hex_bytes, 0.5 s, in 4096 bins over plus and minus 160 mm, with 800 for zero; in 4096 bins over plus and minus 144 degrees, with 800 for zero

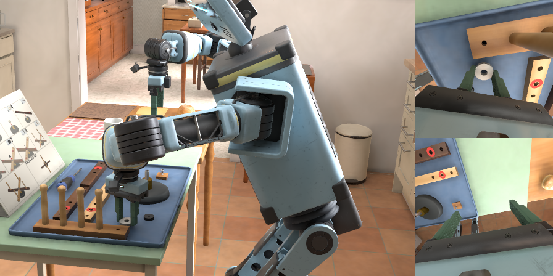R -155 557 1983, 0 100 0, 10 0 100, 110. L -195 733 1470, 0 100 1, -88 0 47, 36. Base. Camera 759, 1 32 95, 100 -4 0

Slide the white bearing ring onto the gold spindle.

80080080080080080000047B97155D800800800FF9800800800
